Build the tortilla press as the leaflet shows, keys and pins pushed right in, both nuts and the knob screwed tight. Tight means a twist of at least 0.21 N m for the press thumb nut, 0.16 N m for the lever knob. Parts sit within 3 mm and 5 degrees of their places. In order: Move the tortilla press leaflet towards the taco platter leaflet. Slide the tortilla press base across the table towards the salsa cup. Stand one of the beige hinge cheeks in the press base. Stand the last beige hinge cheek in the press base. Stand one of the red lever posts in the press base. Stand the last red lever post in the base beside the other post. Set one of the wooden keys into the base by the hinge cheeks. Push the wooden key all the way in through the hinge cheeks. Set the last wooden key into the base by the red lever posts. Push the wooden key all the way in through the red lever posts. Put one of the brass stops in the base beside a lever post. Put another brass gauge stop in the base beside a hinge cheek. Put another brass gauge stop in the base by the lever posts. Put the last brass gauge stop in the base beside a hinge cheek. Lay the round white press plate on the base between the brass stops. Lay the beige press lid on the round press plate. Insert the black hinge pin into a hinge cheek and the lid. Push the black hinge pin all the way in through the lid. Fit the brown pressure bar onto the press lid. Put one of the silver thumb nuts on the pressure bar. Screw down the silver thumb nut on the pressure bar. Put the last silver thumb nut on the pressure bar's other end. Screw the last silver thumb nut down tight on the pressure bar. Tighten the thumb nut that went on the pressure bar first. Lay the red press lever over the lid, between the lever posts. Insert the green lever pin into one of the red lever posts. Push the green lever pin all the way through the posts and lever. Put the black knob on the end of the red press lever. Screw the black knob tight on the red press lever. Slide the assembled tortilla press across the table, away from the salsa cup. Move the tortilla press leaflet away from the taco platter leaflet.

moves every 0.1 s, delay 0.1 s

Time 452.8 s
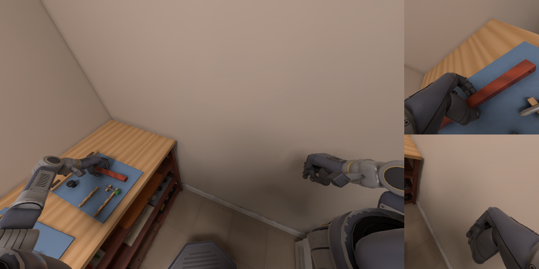C546 R594611307500600499489501599000t521544580i517548624m506544575r490540566l478538559e602619234 L365670341500600499470499404035t515478624i523429625m506428625r490460566l479461560e390603251

Li500505500m500505500
Lt500495500i500505500m500505500
Lt500495500i500505500m500505500
Lt500496500i500505500m500505500
Lt500495500i500505500m500505500
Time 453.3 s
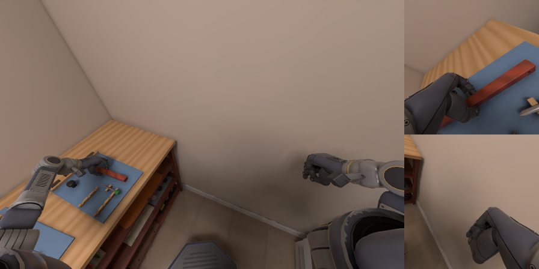C546 R594611307500600499489501599000t521544580i517548624m506544575r490540566l478538559e602619234 L365670341500600499470499404022t515472625i523435626m506435626r490460566l479461560e390603251

Lt500497499i500502499m500501499
Lt501490497i499504498m500504498r500499498l500499498
Lt502484495i499507498m500507497r500500497l501500497
Lt502483495i499508498m500508497r500500497l501500497
Lt501483495i499509498m499509497r500500497l501499497
Lr500500497l501500497
Li499509497r500500497l500500498
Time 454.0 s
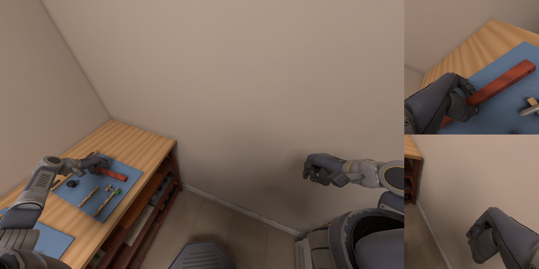C546 R594611307500600499489501599000t521544580i517548624m506544575r490540566l478538559e602619234 L365670341500600499470499404019t515470624i524436626m506436625r490460562l479460556e391603251

Lr500500497l500500498
hold
L500497499t502483495m500508497r500499497l500499498
L500490499
L500481499
